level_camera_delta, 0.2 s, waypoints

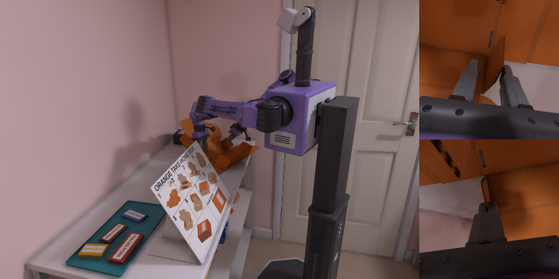R 96 591 1604, -52 74 42, -62 0 -78, 2. L -62 590 1436, 10 99 -8, -62 0 -78, 36. Base. Camera 671, -1 34 94, 100 4 0

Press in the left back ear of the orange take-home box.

R500502500500500500498 L500500500500500500480 B500500500
